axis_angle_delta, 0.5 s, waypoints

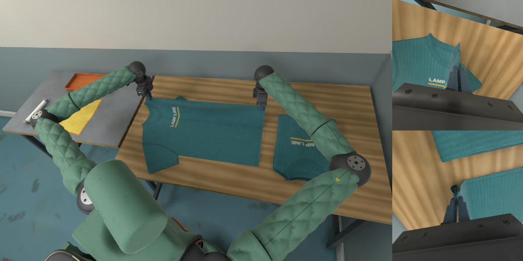R 857 -34 125, 0 0 -100, -95 -32 0, 6. L 656 560 124, 0 0 -100, 95 32 0, 4. Base. Camera 71 -327 1078, 43 43 -80, 54 -83 -16

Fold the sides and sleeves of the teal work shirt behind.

right position: -4.8 -1.6 5.5; rotation: -0.41 0.18 -0.89 0.6; gripper: 0.5
left position: -4.8 -1.6 5.5; rotation: -0.36 0.91 0.20 0.3; gripper: 0.0
base: 0.0 0.0 0.0
